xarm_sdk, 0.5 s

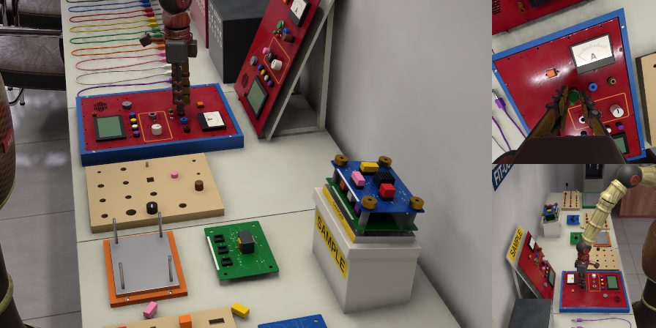R 534 343 897, 0 0 -100, 0 -100 0, 23. Base. Camera 736 -1279 1744, -2 84 -54, 100 3 1
arm.set_servo_cartesian([533.6, 343.2, 897.1, -180.0, -0.3, -0.1])
arm.set_gripper_position(151)
base.move(0.0, 0.0, 0.0)

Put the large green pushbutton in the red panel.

arm.set_servo_cartesian([534.2, 344.5, 886.4, -180.1, -0.2, 0.0])
arm.set_gripper_position(1)
base.move(-0.1, 0.0, 0.0)
